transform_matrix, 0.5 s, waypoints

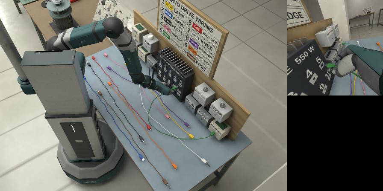R -11 -619 956, 46 -70 -55, -86 -51 -6, 4, tips 16 33 124, 16 60 125, 6 45 63. Base. Camera -945 -398 2158, 59 -3 -80, -4 -100 0
matrix: 0.243 -0.856 0.455 -0.011 -0.499 -0.513 -0.698 -0.619 0.832 -0.058 -0.552 0.956; gripper: 0.004; thumb: 0.016 0.033 0.124; index: 0.016 0.060 0.125; middle: 0.006 0.045 0.063
base: 0.000 0.000 0.000

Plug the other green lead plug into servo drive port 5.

matrix: 0.271 -0.843 0.465 -0.002 -0.524 -0.534 -0.664 -0.636 0.808 -0.064 -0.586 0.956; gripper: 0.000; thumb: 0.016 0.040 0.122; index: 0.017 0.053 0.123; middle: 0.006 0.045 0.064
